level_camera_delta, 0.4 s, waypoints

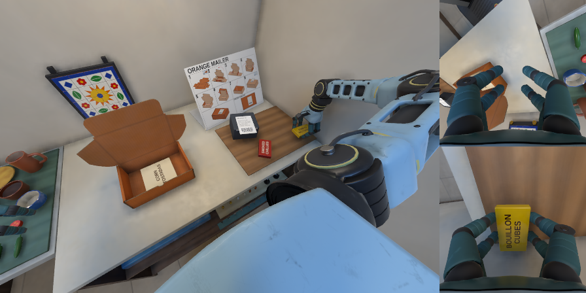R 397 530 512, 0 100 0, -40 0 92, 46, tips 19 -31 131, 19 32 131, -19 32 131, -19 -31 131. L -468 378 77, 20 97 17, -98 20 2, 30, tips 19 23 131, 19 -23 131, -19 -23 131, -19 23 131. Base. Head -40 52. Camera 579, 0 79 61, 100 0 0

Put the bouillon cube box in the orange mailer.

R500476499500500500485t500512497i500480495m500480495r500520495 L500500500500500500499t500500500i500500500m500500500r500500500 B500500500
